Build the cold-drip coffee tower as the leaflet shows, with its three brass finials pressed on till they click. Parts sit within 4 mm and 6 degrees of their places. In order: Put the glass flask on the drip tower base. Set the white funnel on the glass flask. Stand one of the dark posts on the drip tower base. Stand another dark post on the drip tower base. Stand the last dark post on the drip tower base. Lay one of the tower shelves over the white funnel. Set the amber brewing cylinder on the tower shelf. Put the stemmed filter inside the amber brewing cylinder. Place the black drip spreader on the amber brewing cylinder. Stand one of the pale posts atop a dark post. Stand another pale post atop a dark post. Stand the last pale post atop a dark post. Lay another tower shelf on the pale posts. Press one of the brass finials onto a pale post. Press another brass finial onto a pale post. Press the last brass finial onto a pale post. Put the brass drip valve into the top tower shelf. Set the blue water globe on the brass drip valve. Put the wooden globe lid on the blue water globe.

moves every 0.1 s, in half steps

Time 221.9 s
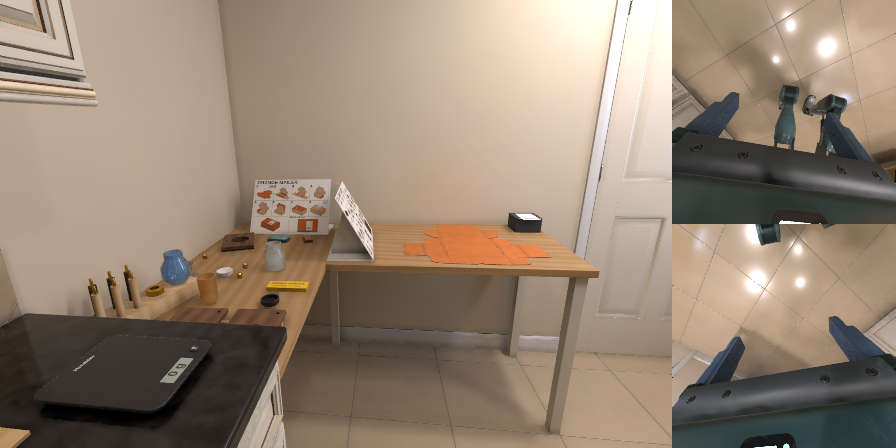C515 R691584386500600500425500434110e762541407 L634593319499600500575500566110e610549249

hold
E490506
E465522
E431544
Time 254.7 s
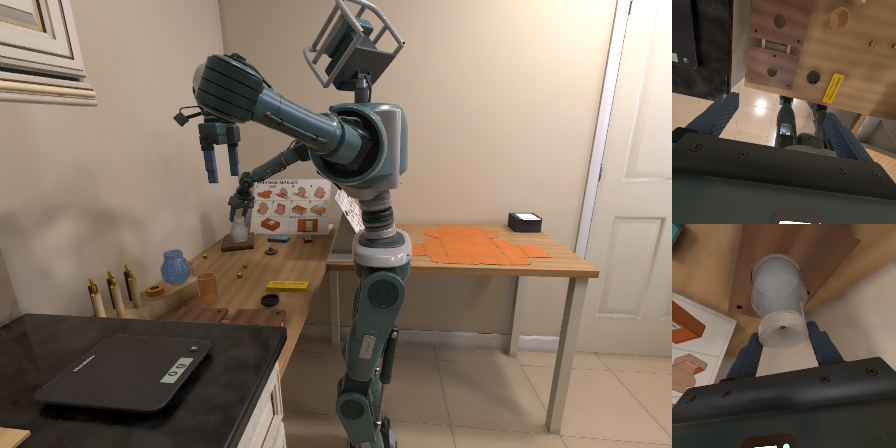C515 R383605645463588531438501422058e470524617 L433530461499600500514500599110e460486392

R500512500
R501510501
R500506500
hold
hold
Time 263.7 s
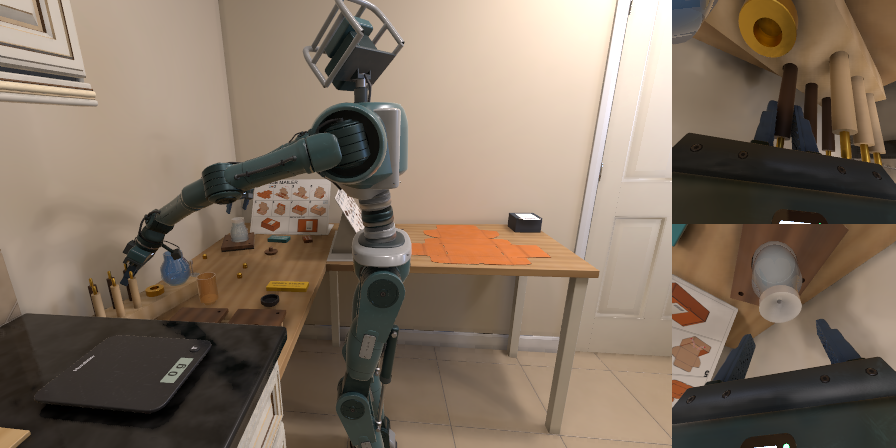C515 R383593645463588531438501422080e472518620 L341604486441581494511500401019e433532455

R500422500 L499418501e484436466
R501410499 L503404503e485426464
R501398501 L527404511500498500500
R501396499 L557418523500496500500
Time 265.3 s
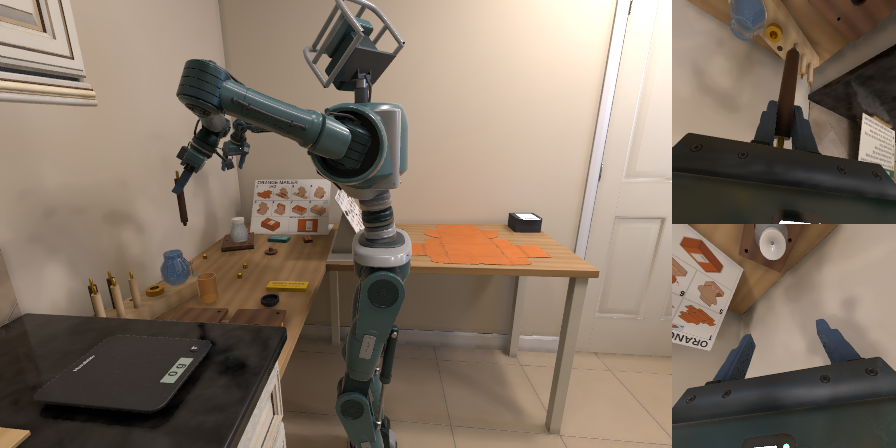C515 R383546645463588531437501422080e478497624 L390540487442580487522500403019e440482425

L526430417500494497500
L524432414500494500500
L524438409500494500500
L524454406499494499500e557494424
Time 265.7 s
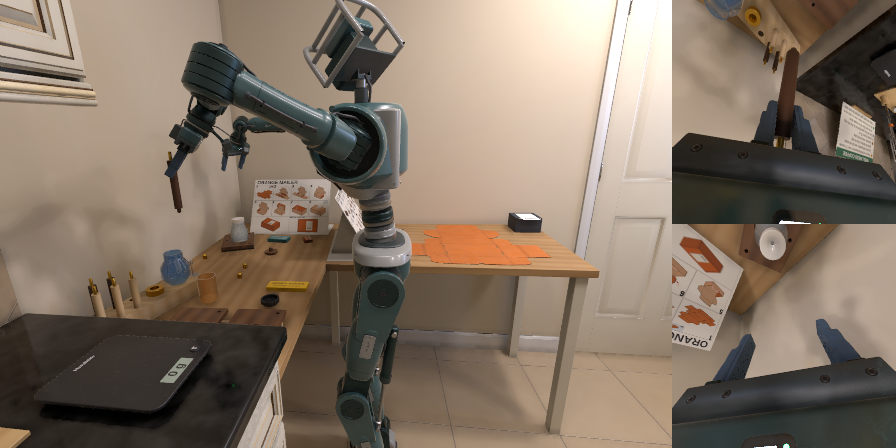C515 R383546645463588531437501422080e478498624 L395526469443581485526501403019e450479408

L522500416499494499500
L519548430
L511588459500494500500
L505606482500494500500
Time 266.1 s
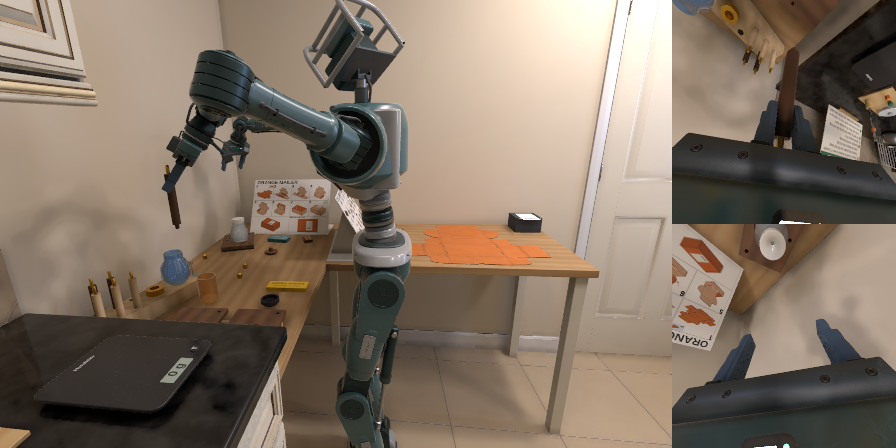C515 R383546645463588531437501422080e478498624 L398537456444581483530501405019e457484397

L502614496499494501500
L500610500500496500500e476534509
L501600501500496500500
L501584499500496500500
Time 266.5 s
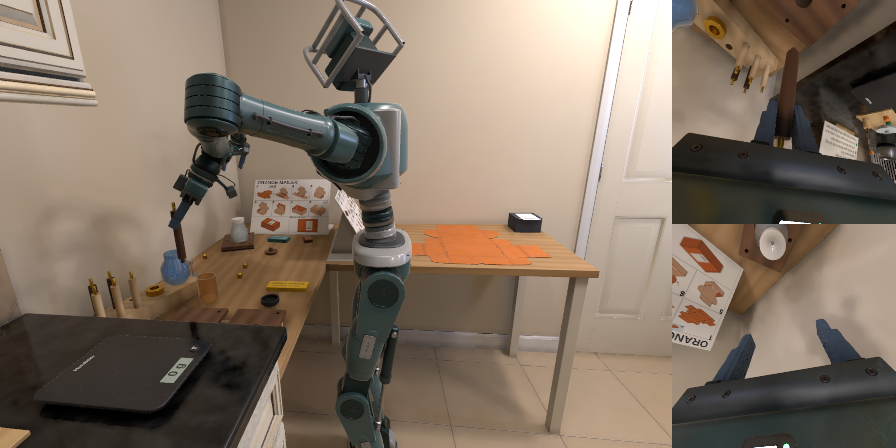C515 R383546645463588531437501422080e478498624 L398559456444581481533500406019e451492398

L500566500
L500548500500498500500
L500524500
hold
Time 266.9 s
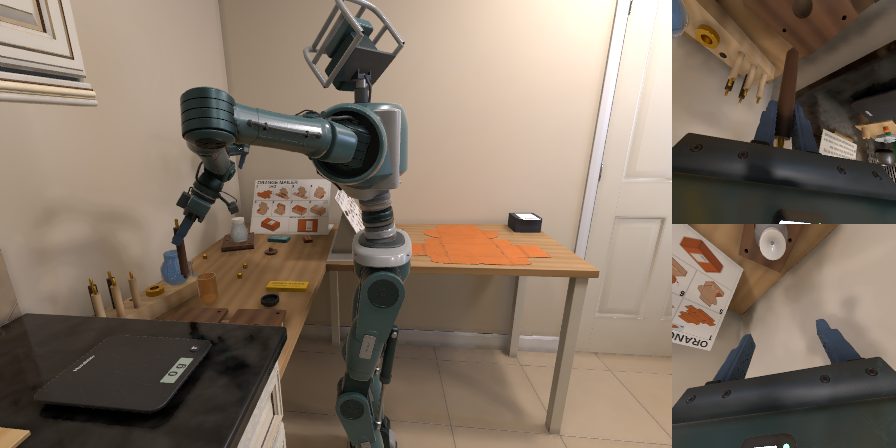C515 R383546645463588531437501422080e478498624 L398568456445581480534500406019e448496400

hold
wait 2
E506500
E524500
E551500
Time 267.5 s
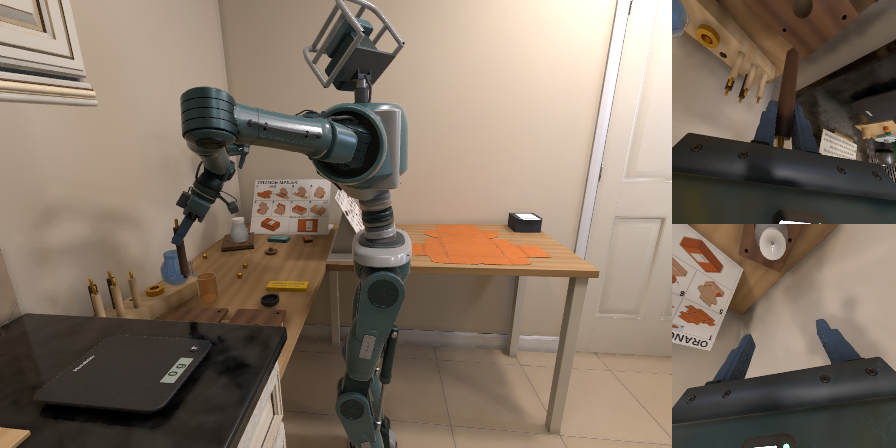C515 R383546645463588531437501422080e478498624 L398568456445581480534500406019e449496400

E583500
E613500
E639500
E657500
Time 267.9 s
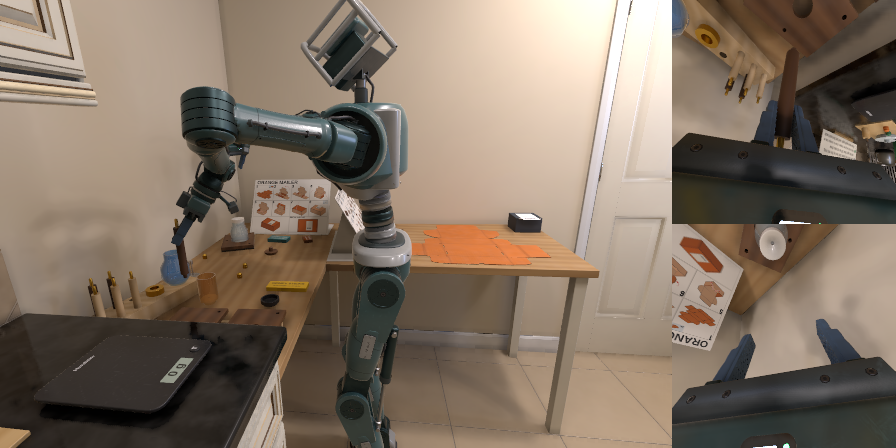C515 R383546645463588531437501422080e478498624 L398568456445581480534500406019e449496400

E666500
E667500
E659500
E642500
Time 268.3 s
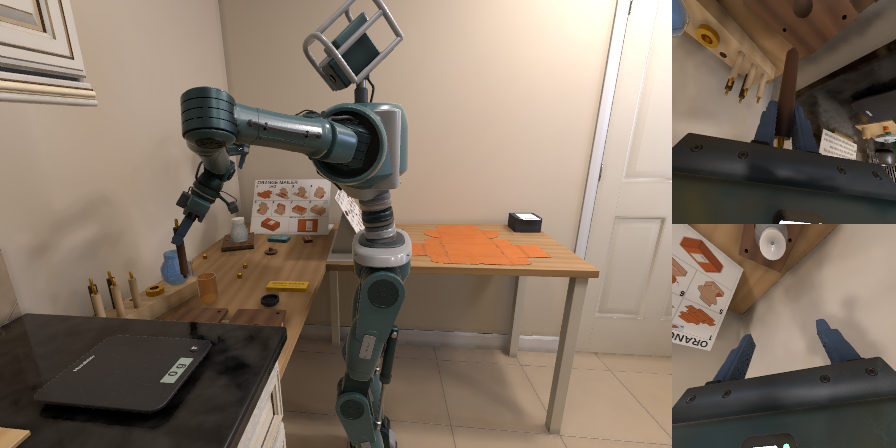C515 R383546645463588531437501422080e478498624 L398568456445581480534500406019e449496400

E618500
E587500
E554500
hold
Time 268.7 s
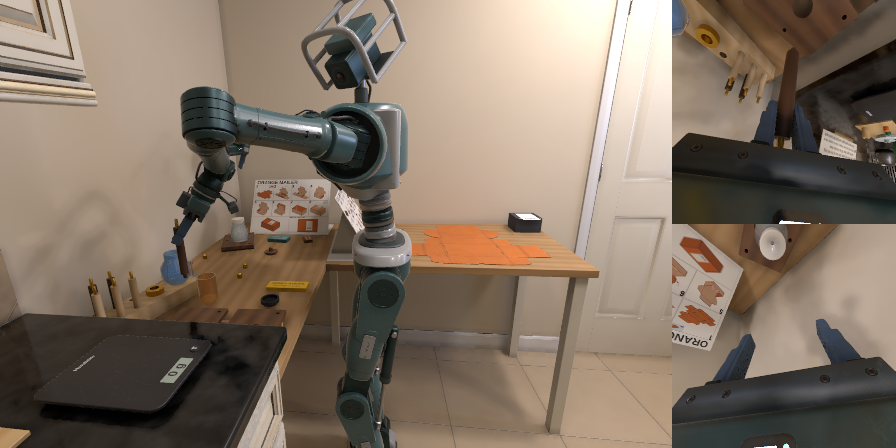C515 R383546645463588531437501422080e478498624 L398568456445581480534500406019e449496400

hold
hold
hold
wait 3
B495501496
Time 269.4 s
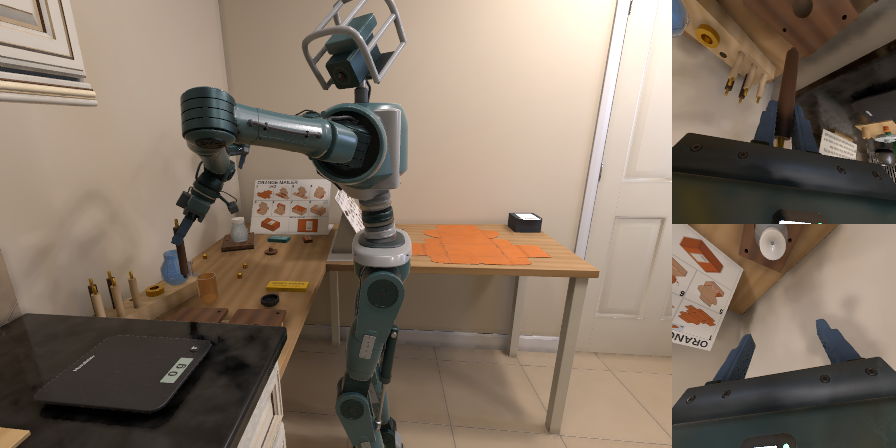C515 R383546645463588531437501422080e478498624 L398568456445581480534500406019e449496400

B486504488
B474508478
B463511468
R504496499 B454514460
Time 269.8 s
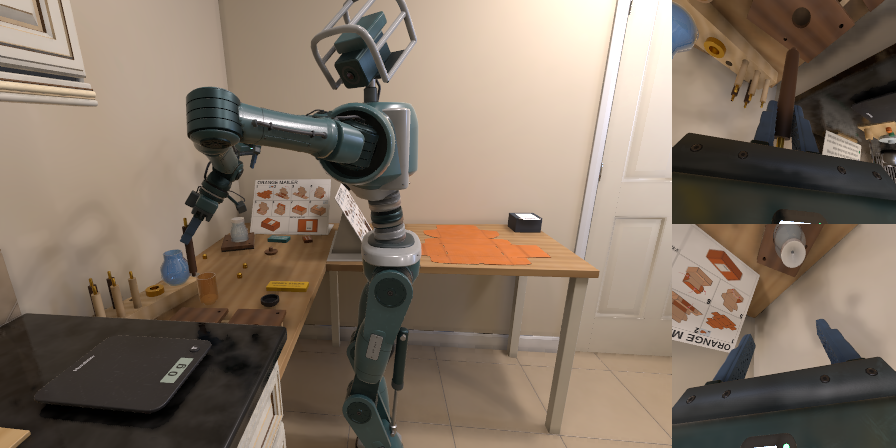C515 R400546649465588533433501426080e494498622 L404568459444581483529500404019e452496401

B446517453
L503500500 B441519449
B436521445
B434522443
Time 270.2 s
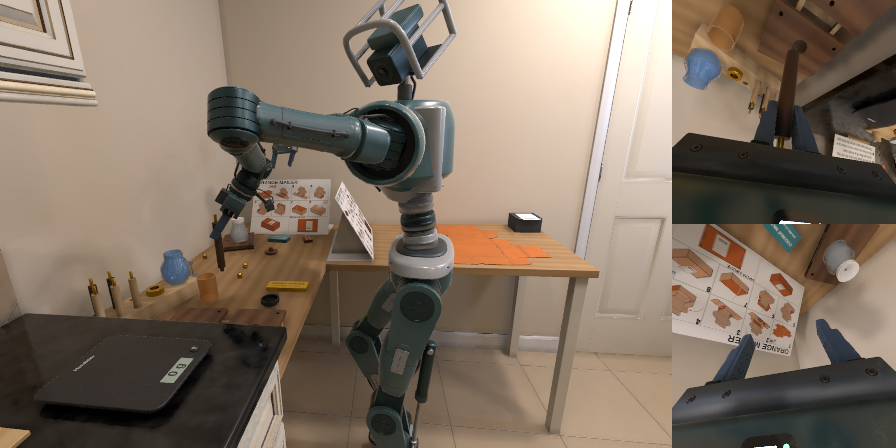C515 R444546654470588538423501436080e534498614 L422568466442581491515500401019e460496401

B434522443
B437521445
B441519448
B447517454
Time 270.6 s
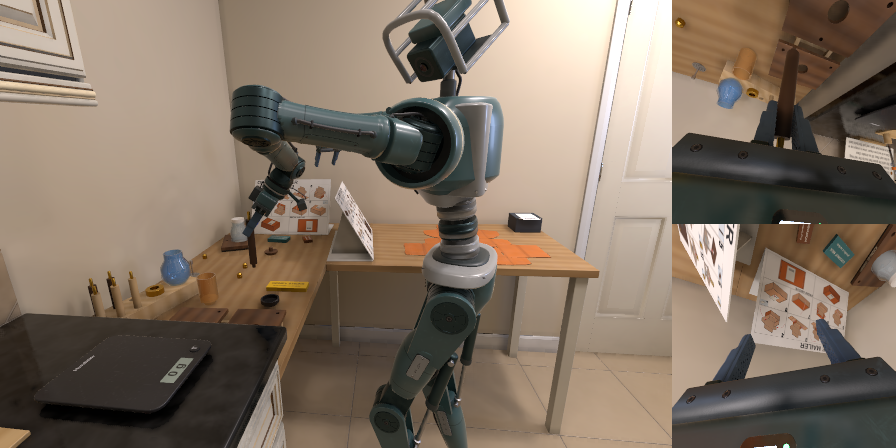C515 R495546653476588542414501449080e576498599 L442568470441581501499500400019e469496401

B455514460
B464511468
B475507478
B486504488
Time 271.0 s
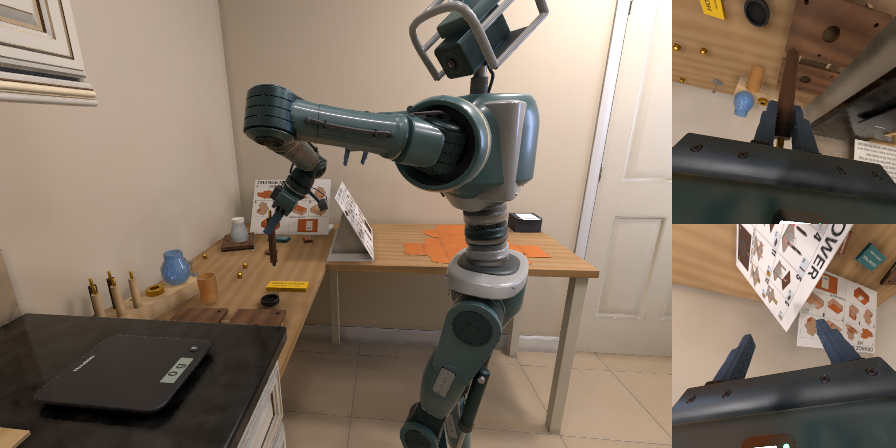C515 R525546648480587544409501458080e601498587 L455568472441581507489500401019e475496399

B496502494
B504501492
B510502484
B515504473
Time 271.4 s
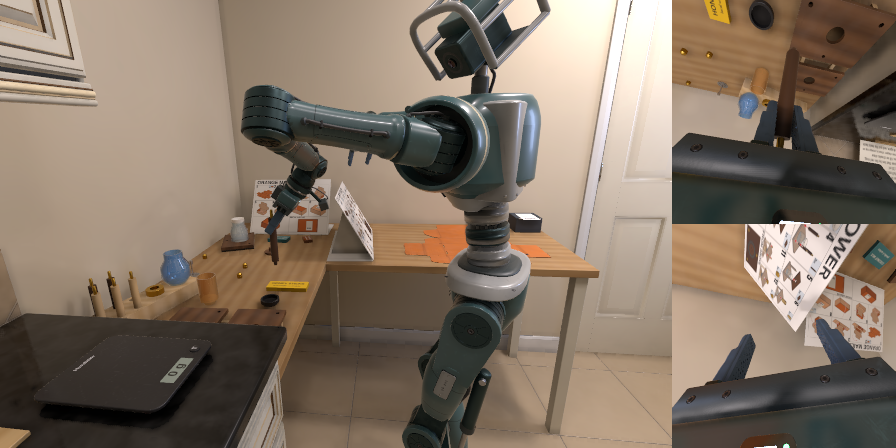C515 R529546649482588545408501461080e603498586 L454568475442581508486500401019e472496402

B520506463
B525507454
B529507445
L499500502 B533508438
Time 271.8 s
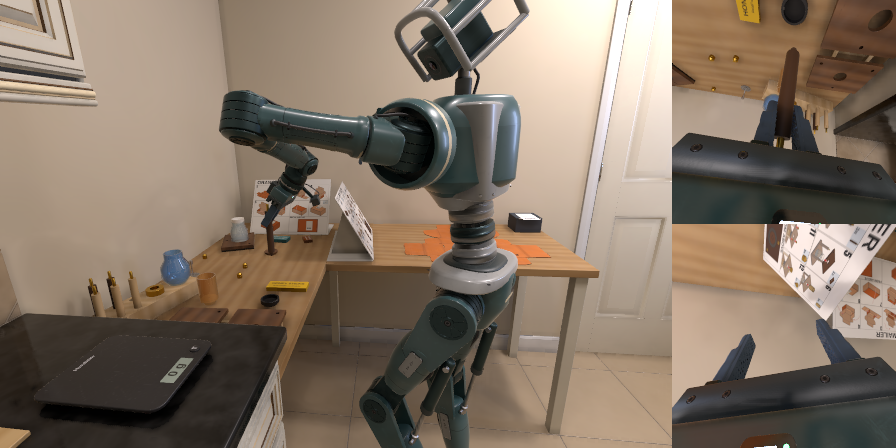C515 R544546659488588547404501473080e610498587 L448568496443581516474500404019e457496422

B537508432
B541509427
B543510422
B545510418
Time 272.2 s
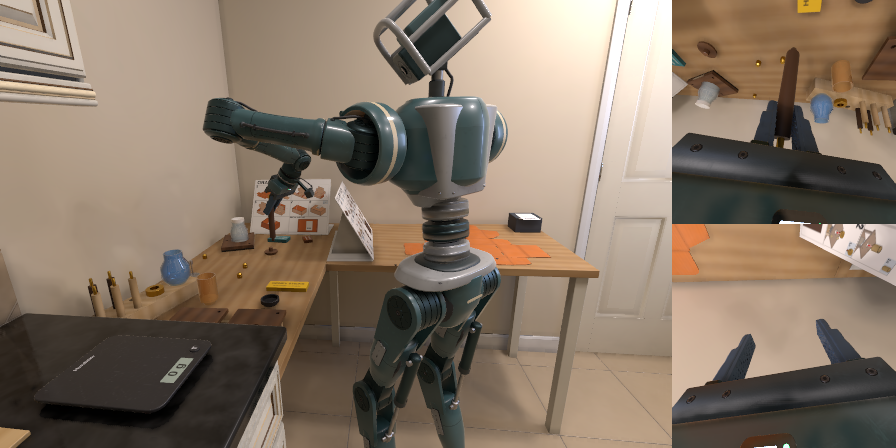C515 R572546672498588548400501493080e622498587 L444568532448581527454500411019e437496458

B545510416
B547510415
B547510415
B546510417
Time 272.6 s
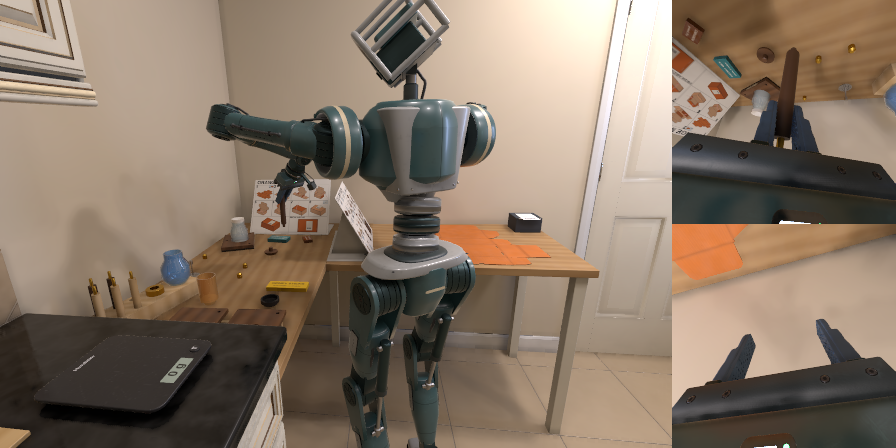C515 R608546679509588547402501518080e635498585 L449568574456581539434500425019e424496504

B544509419
B542509422
B539509428
B536509434
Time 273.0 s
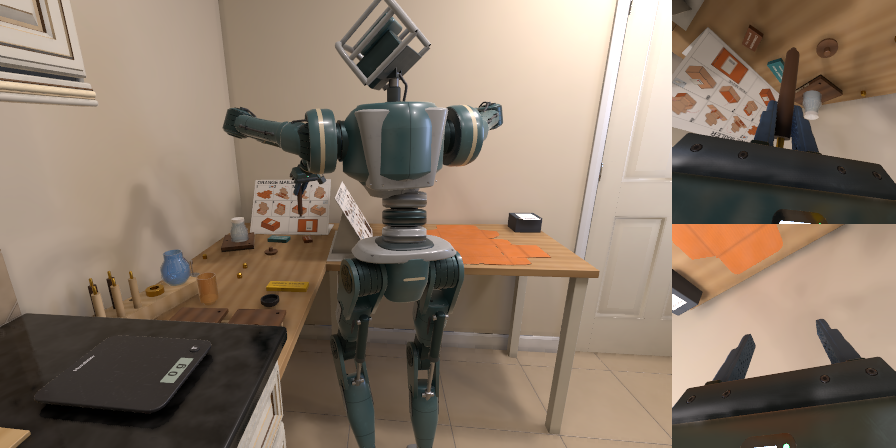C515 R641546677520588544408501539080e646498579 L463568611466581548419500442019e423496548

B533508441
B528507448
B523506457
B518504466
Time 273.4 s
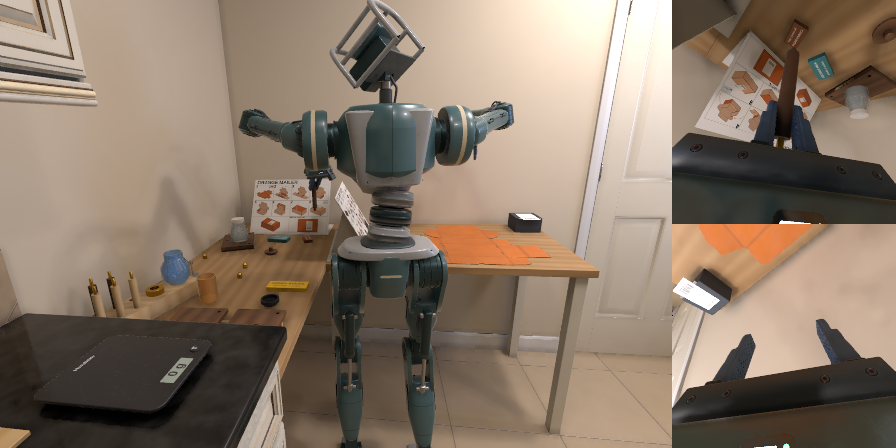C515 R663546672526588540415501553080e653498574 L477568634473581552411500455019e427496577

B513503476
B508502485
hold
hold
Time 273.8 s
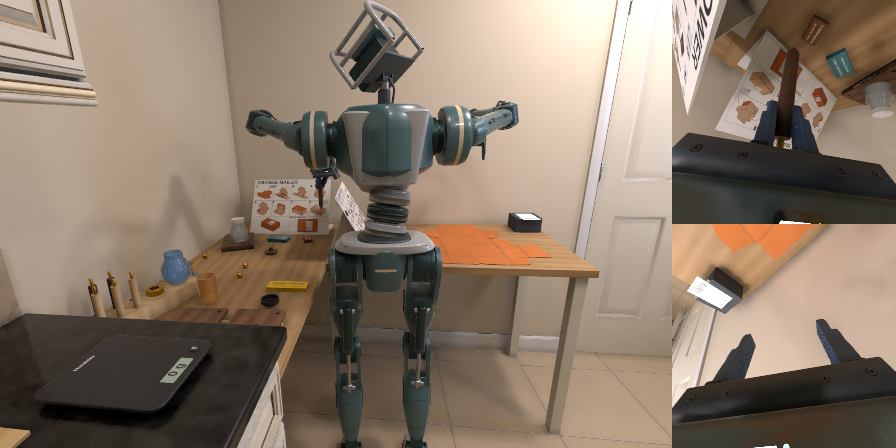C515 R670546669528588539418501557080e655498572 L483568641476581554409500460019e430496587

hold
hold
hold
hold
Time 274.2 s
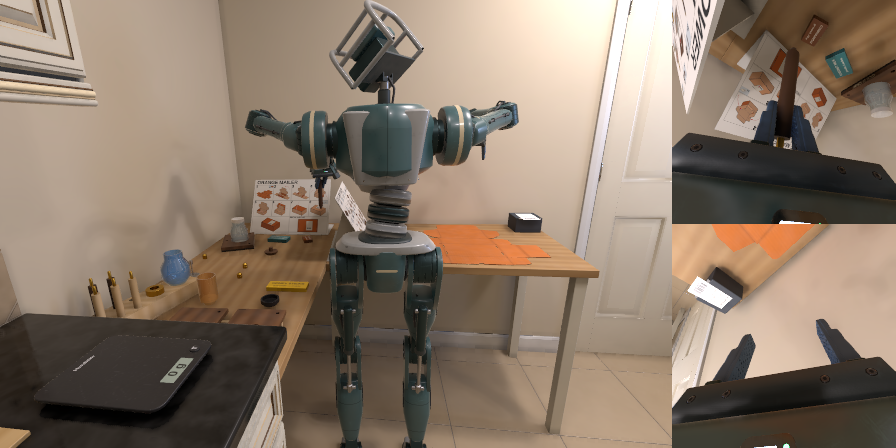C515 R670546669528588539418501557080e655498572 L482568640476581554409500459019e430496586

hold
L474498500500494500500
L444498501500488500500
L413498503500482500500
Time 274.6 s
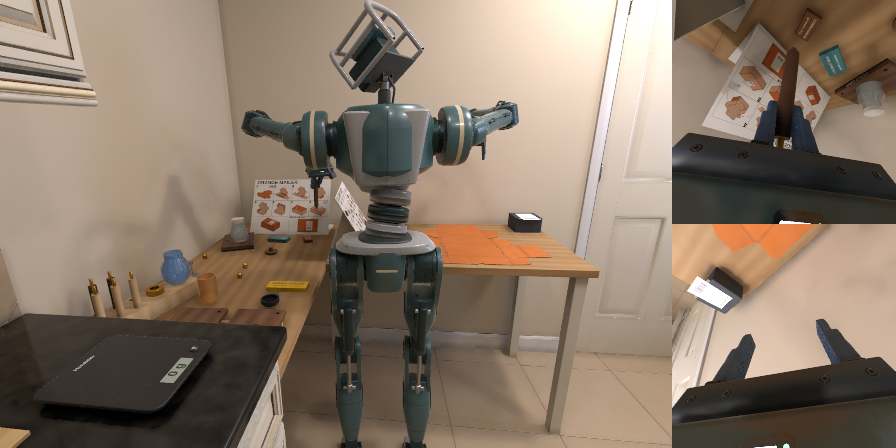C515 R670546669528588539418501557080e655498572 L475567641473581552411500455019e427497584

L393498503500480500500
L382496502500476500500e444528432
L379496501501474502500
L379496501500474503500
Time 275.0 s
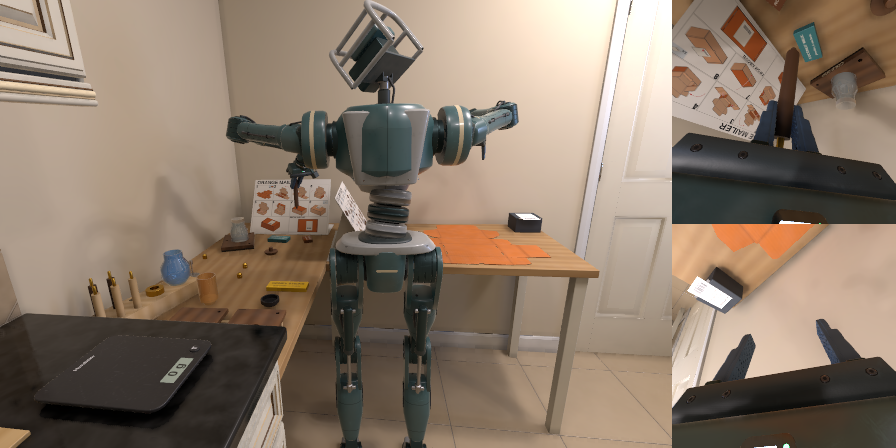C515 R670546669528588539418501557080e655498572 L451567641465581547420501440019e416502570

L382496502498476501500
L382496502500476500500
L382496502501476502500
L382496502501476502500
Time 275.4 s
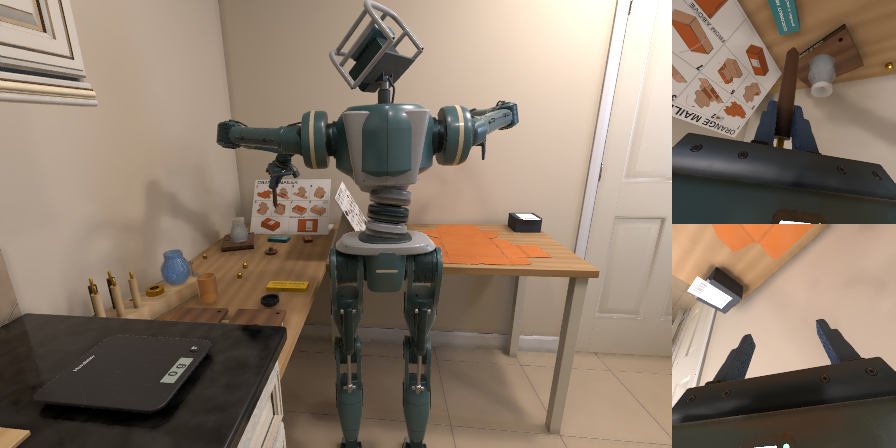C515 R670546669528588539418501557080e655498572 L426566642457581540432500427019e410506559

L383496500500474500500
L382496499500474500500
L383496500498476501500
L382496502500476503500e499496493
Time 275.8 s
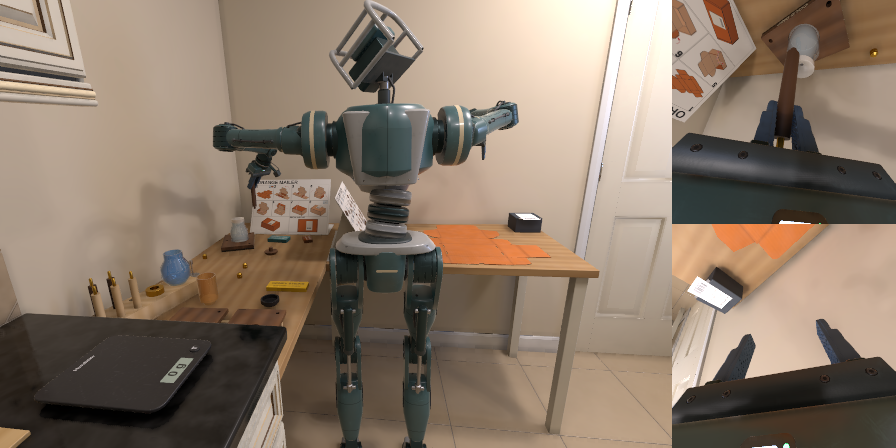C515 R670546669528588539418501557080e655498572 L402565642451581532446500416019e408508554

L383496500501476502500
L384500502501476502500
L388512500500476500500
L396536501500476500500
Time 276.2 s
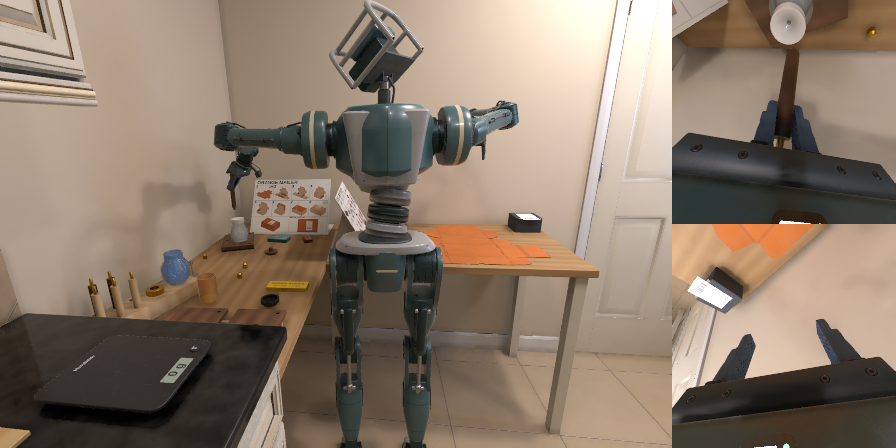C515 R670546669528588539418501557080e655498572 L378567643446581523461500408019e409507556

L410562499501476502500
L439588500500476503500
L465604497501476502500
L486602498501478502500
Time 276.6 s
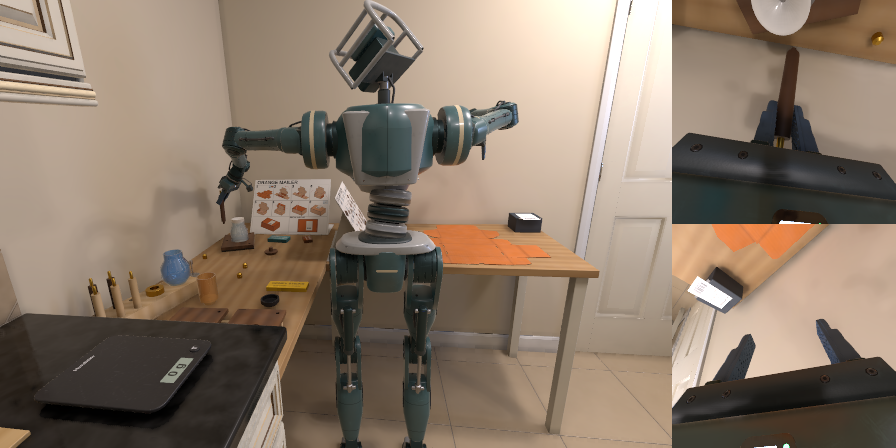C515 R670546669528588539418501557080e655498572 L366585642442581513478500402019e413511566

L498592497500482500500
L504570499500490500500
L502550499
L502526499
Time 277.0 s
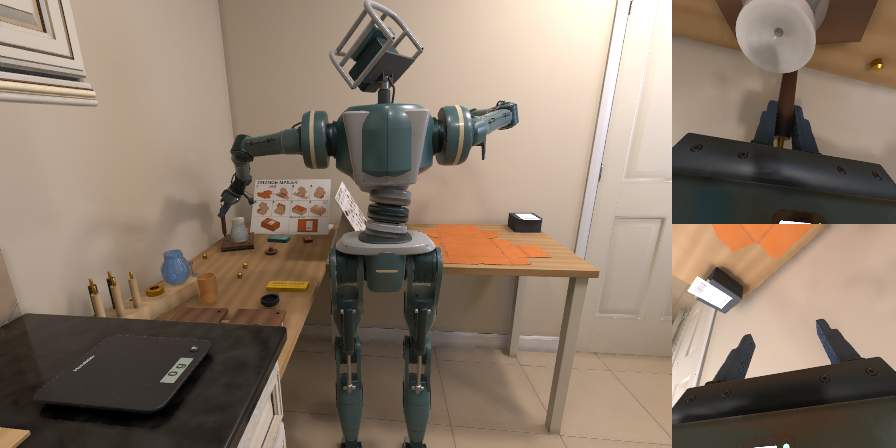C515 R670546669528588539418501557080e655498572 L365599642442581509485500401019e418518574

hold
hold
L500500500
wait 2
L501504502
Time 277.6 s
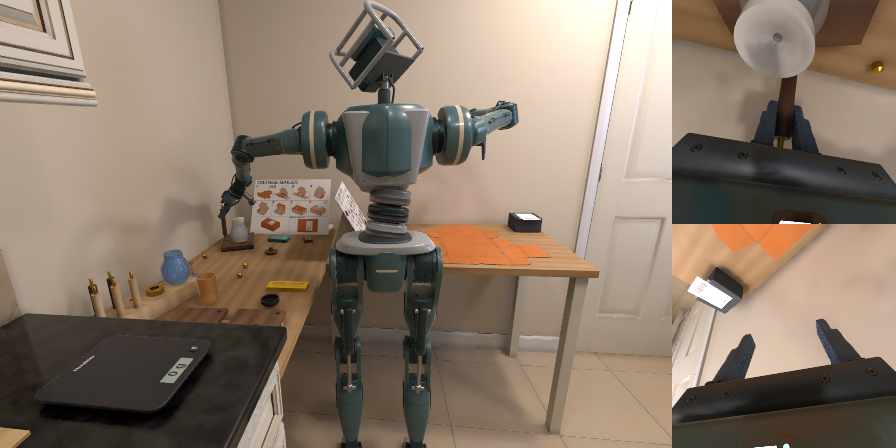C515 R670546669528588539418501557080e655498572 L366599642442581509484500401019e418519574

L503508500
L504512502
L502510503500500497500
L502510503
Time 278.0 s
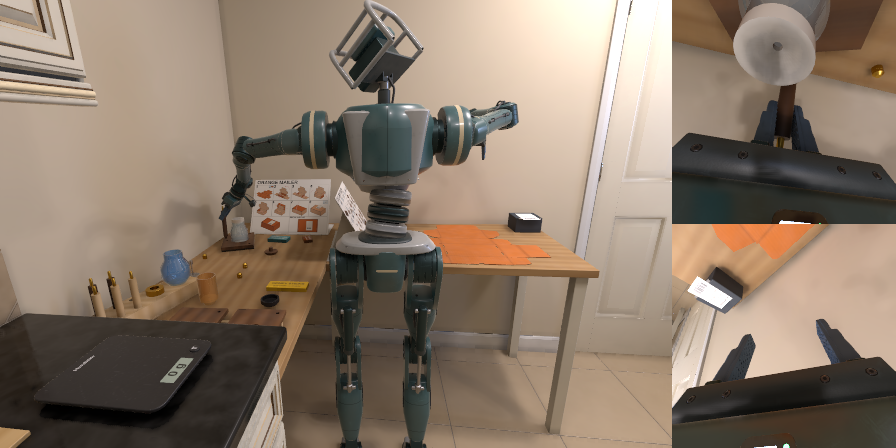C515 R670546669528588539418501557080e655498572 L366601643442581509485500401019e419520575

L503512500
L503512500
L500510500
L500510500
